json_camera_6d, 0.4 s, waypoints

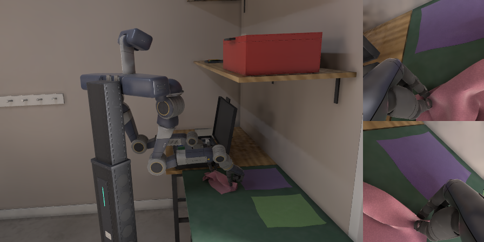R 270 327 1477, -3 93 38, 90 -14 40, 0, tips 15 36 125, 17 50 125, 6 44 68, -10 42 60, -21 40 54. L 190 289 1641, 10 99 11, -90 14 -41, 0, tips 14 -38 125, 17 -52 126, 6 -45 64, -10 -43 57, -22 -42 52. Base. Camera 721, -4 -97 -25
{"right": {"position": [0.270, 0.327, 1.477], "rotation": [-0.426, -0.352, 0.833, 0.904, -0.139, 0.404], "gripper": 0.000, "thumb": [0.015, 0.036, 0.125], "index": [0.017, 0.050, 0.125], "middle": [0.006, 0.044, 0.068], "ring": [-0.010, 0.042, 0.060], "little": [-0.021, 0.040, 0.054]}, "left": {"position": [0.190, 0.289, 1.641], "rotation": [0.416, 0.056, -0.908, -0.903, 0.140, -0.405], "gripper": 0.000, "thumb": [0.014, -0.038, 0.125], "index": [0.017, -0.052, 0.126], "middle": [0.006, -0.045, 0.064], "ring": [-0.010, -0.043, 0.057], "little": [-0.022, -0.042, 0.052]}, "base": [0.000, 0.000, 0.000]}

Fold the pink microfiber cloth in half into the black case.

{"right": {"position": [0.272, 0.329, 1.479], "rotation": [-0.425, -0.354, 0.833, 0.904, -0.135, 0.404], "gripper": 0.000, "thumb": [0.015, 0.045, 0.123], "index": [0.018, 0.041, 0.122], "middle": [0.006, 0.044, 0.068], "ring": [-0.010, 0.042, 0.060], "little": [-0.021, 0.040, 0.054]}, "left": {"position": [0.192, 0.292, 1.644], "rotation": [0.416, 0.054, -0.908, -0.903, 0.144, -0.405], "gripper": 0.000, "thumb": [0.016, -0.047, 0.122], "index": [0.018, -0.041, 0.123], "middle": [0.006, -0.045, 0.065], "ring": [-0.010, -0.042, 0.057], "little": [-0.021, -0.042, 0.051]}, "base": [0.000, 0.000, 0.001]}
